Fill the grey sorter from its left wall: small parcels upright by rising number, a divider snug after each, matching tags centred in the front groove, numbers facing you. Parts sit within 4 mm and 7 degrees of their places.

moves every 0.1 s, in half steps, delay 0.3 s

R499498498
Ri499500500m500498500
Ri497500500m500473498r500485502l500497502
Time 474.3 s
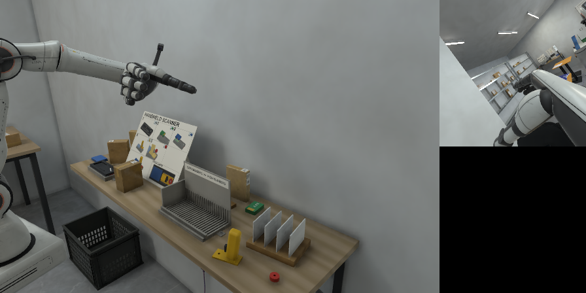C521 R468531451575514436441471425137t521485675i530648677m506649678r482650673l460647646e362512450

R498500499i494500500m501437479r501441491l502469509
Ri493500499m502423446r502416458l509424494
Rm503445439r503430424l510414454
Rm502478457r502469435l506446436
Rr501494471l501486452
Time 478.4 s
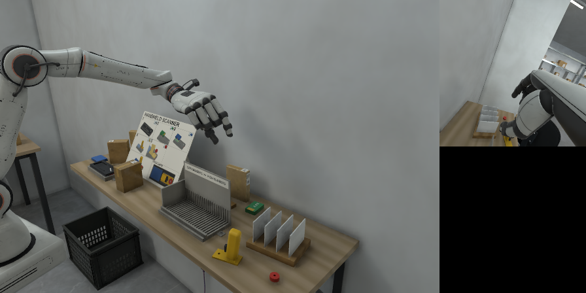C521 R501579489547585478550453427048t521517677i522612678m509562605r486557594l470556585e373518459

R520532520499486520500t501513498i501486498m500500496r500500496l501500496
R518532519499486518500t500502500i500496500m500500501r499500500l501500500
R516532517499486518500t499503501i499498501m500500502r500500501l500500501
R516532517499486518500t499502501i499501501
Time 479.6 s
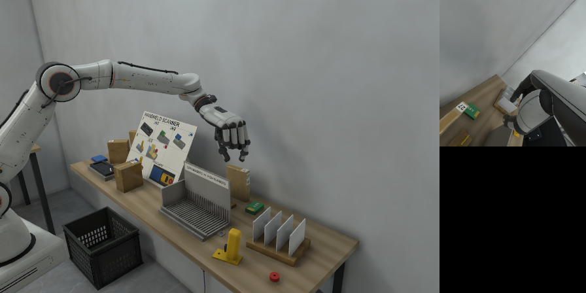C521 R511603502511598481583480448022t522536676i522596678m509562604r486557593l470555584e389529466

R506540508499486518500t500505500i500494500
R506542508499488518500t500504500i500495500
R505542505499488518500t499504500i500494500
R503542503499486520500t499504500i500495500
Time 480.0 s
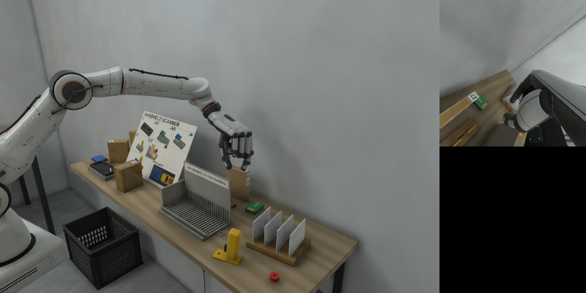C521 R512612504498598480590493457016t522540677i522592678m509561606r486557594l470555585e395536468

R501540502499486520500t500505500
R501544502499486520500t501504499i501495499m500500499
R499540502500488516500t501508498i501492498m500500496r500500496l501500496
R500530500501492511500t500501500i500501500m500501500r499500500l501500500
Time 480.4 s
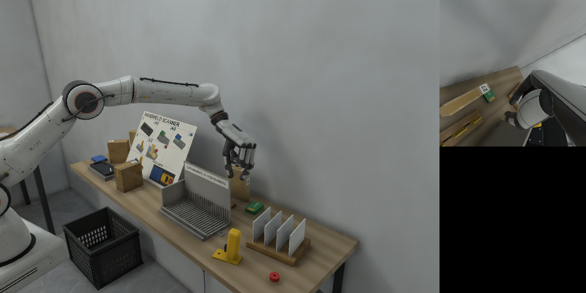C521 R513621505485596477594506466007t521545677i522586678m509562606r486557594l470555585e402543470

R498514499500496506500i499503501m500500501r500500501l500500501
Rl500500502
R498498499
R498498499
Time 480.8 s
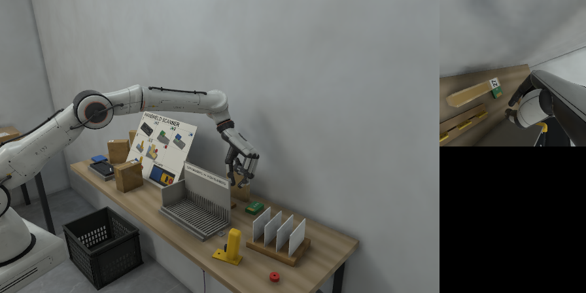C521 R513630506476594475595518474002t522549676i522583678m509562605r486557593l470555584e408552472

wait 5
R496496499
hold
R496496499
hold
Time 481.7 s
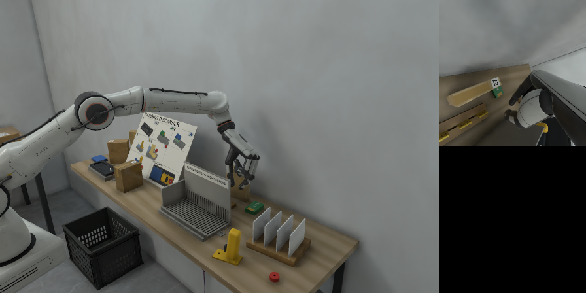C521 R513630506476594475595518474004t521548677i522584678m509562605r486557594l470555585e408551472

hold
R496498499502496499500
R494502500505492497500
R491504504509486496500
R488506505513480497500
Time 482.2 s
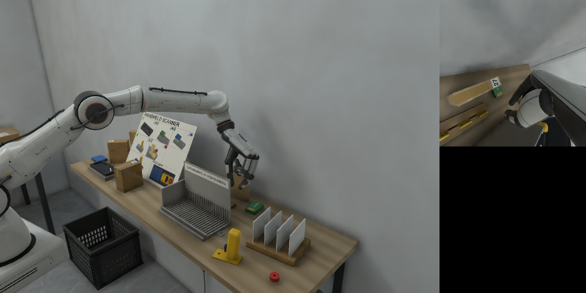C521 R512630506476594475595518475004t521548677i522584678m509562605r486557594l470555585e407550471

R486506507516474496500
R485508509518470494500
R483510508518468494500
R484510506518468494500
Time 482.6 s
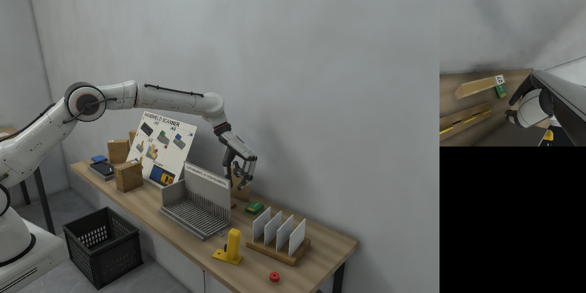C521 R511632507481596479598517491004t521548677i522584678m509562605r486557594l470555585e402542467

R483510508517468492500
R485510509517468492500
R485512509517466492500
R485512509517466492500
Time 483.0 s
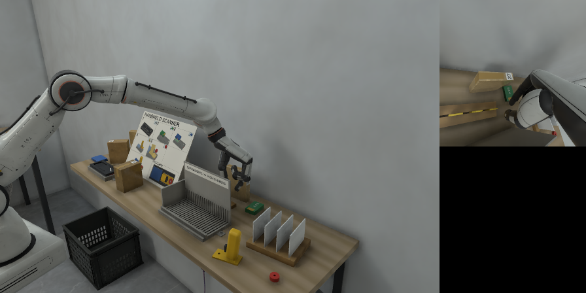C521 R508635510489599487598513517004t521548677i522584678m509562605r486557594l470555585e397533461

R483510508515468491500
R486510507513470491500
R488508505513472491500
R491508504510474492500
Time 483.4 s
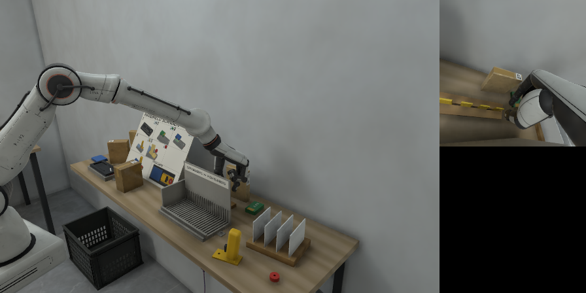C521 R506637512496600494592506539004t521548677i522584678m509562605r486557594l470555585e395530458

R491506502508482494500
R493504502507488496500
hold
hold
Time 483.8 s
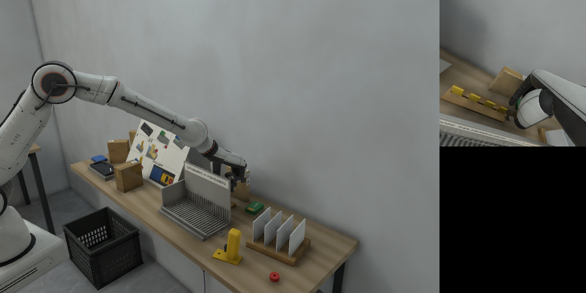C521 R504640514504600501581496558004t521548677i522584678m509562605r486557594l470555585e394528454

hold
hold
hold
hold
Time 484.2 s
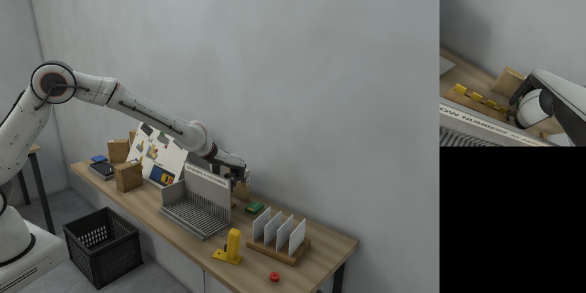C521 R504640515504600503580495560004t521548677i522584678m509562605r486557594l470555585e394528453

hold
R499504504
R500512506
R498524506
R499530504
R499526502498500499500
R498518499
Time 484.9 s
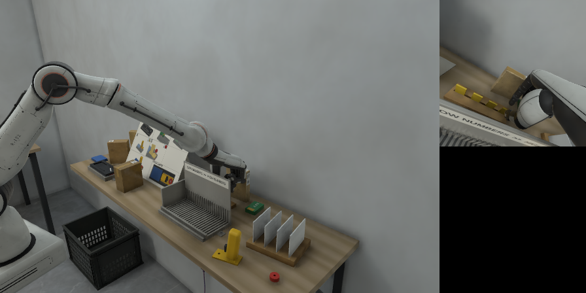C521 R504642515504600503580495560004t521548677i522584678m509562605r486557594l470555585e395529454

R496508499500500500500
hold
hold
Rt500503500i501496500
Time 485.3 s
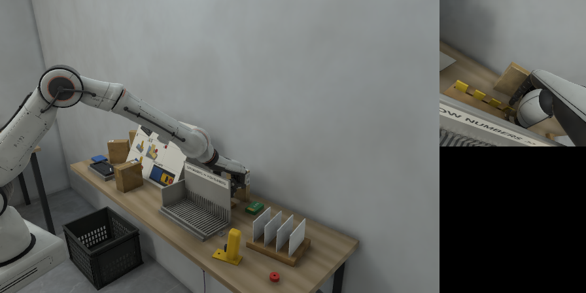C521 R504648516504600502580495560004t521548677i522584678m509562605r486557594l470555585e397531455

Rt500505500i501494500
Rt500505500i501494500
Rt500505500i501494500
Rt500504500i501494500
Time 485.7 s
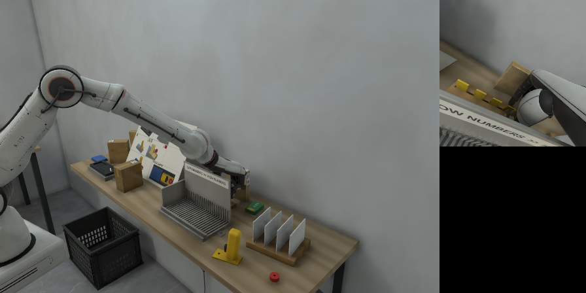C521 R504648516504600503580495560000t522551677i523581679m509562605r486557594l470555585e397531455

Rt499500500i500496500
Rt500504498i500494497m500500499r500500499l500500499
Rt501509497i501490496m500500495r500500496l501500496
Rt502514495i502490495
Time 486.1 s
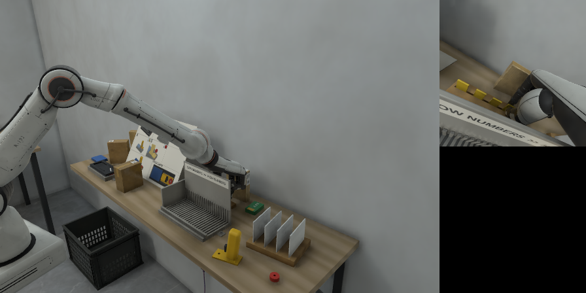C521 R504648516504600503580495560000t522554677i524577679m509562605r486557594l470555585e397531455

R498498499t502516495i501493497m500500495r500500496l501501496
Rm500500496r500500496l501501496
Rt501512497i502490496m500500496r500500496
Rt501510497i502488496m500500496r500501496l501501497
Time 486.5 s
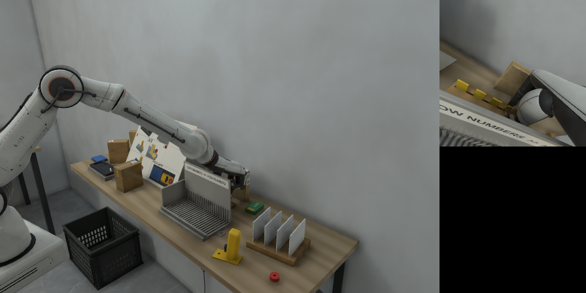C521 R504648516504600502580495560000t521555676i523575678m509562600r486557590l470556581e397531455

Ri502488495m500500496r500501496l500501497
R498496499m500500496r499501496l500501497
R498484499m500500496r499501496l500501497
R498472499500502500500m500501496
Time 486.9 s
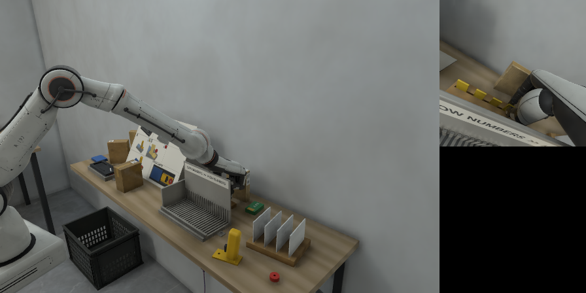C521 R504648516504600502580495560000t521556676i523576678m509562596r486557585l470557577e397531455

R496464499500512500500t502510497r500502498l500501498
R494464498502522501500
R494462498502528501500m500501499r500502499l500501499
R494464498499528502500
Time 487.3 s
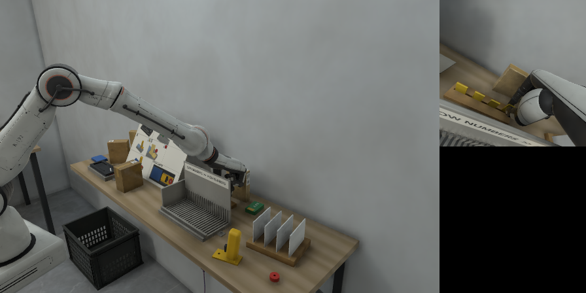C521 R504644516504600502582495557000t521556676i523576678m509563590r486559581l469559573e395529455

R494464498499528502500
R494460498499532502500
R492458498498534499500
R491454496498536499500
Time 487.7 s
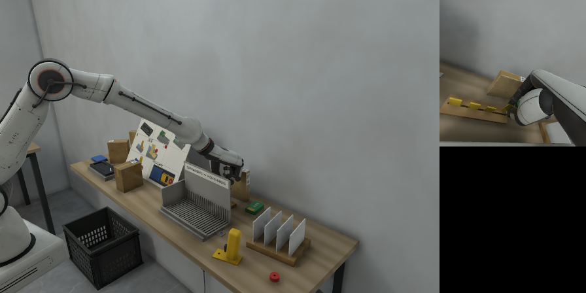C521 R503636516503600503592496539000t521556676i523576678m509564590r486560580l469560572e390526455

R491454496500536500500
R491452494499538502500
R489454495498538501500
R487456493498536501500
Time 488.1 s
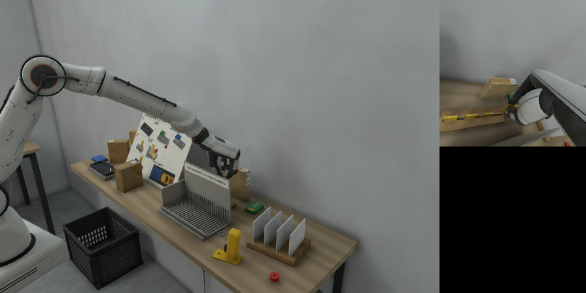C521 R502627515504600504599496513000t521556676i523576678m509564589r486560580l469560572e385523456

R486458492499536502500
R484458490499538502500
R482456489498538501500
R481458487497538503500
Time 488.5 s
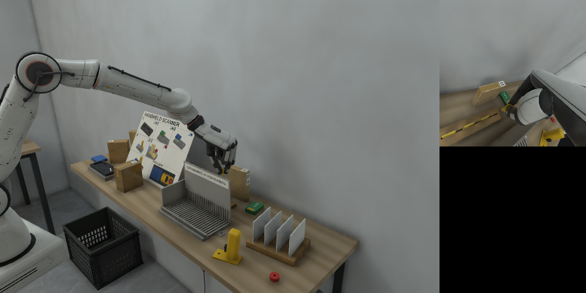C521 R500618514504600504599497485000t521556676i523576678m509564589r486560580l469560572e381521458

R479458486499538504500
R477462486499536502500
R475464483499538502500
R472468480499538504500
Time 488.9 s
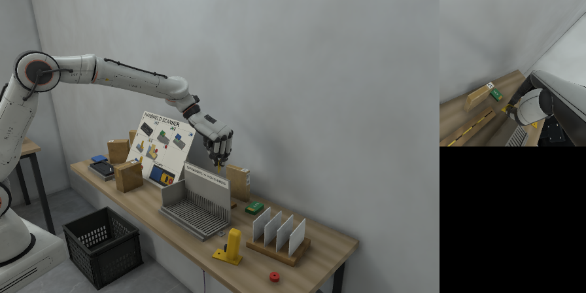C521 R496609511504600503590498457000t521556676i523576678m509564589r486560580l469560572e380521459

R471472478499538504500
R469480475499538504500
R465486474499538504500
R465498474499536504500
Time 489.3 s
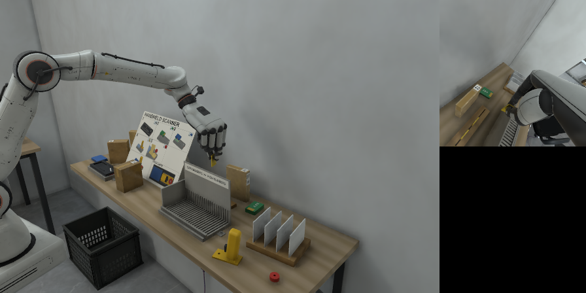C521 R491602507504600503575499433000t521556676i523576678m509564589r486560580l469560572e379521461

R463508474499536504500
R465518474499538504500
R467524475499538504500
R471528478499538504500
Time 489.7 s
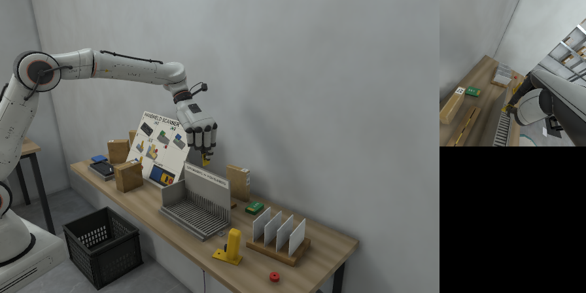C521 R485600502504600503556500417000t521556676i523576678m509564589r486560580l469560572e379522461

R471532478499538504500
R472534480501538504500
R474536481501538504500
R476536481499538504500
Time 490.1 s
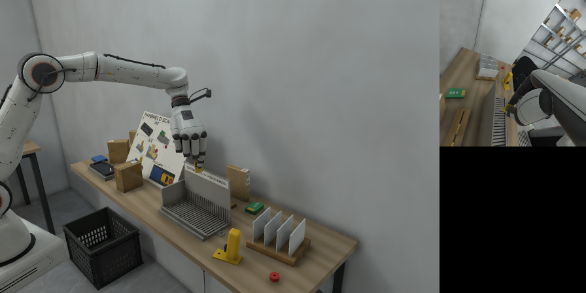C521 R478606497504600502527501404000t521556676i523576678m509564589r486560580l469560572e381523463

R476536481499538504500
R477536484501538504500
R477536484501536502500
R477538484501536502500
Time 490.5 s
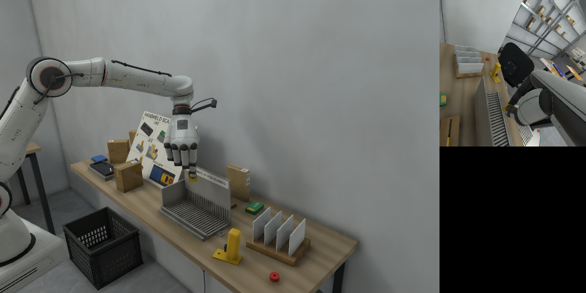C521 R474613494503600502502502400000t521556676i523576678m509564589r486560580l469560572e385526464

R479538484499538502500
R481536487499538502500
R481538487501538502500
R481538487501536502500
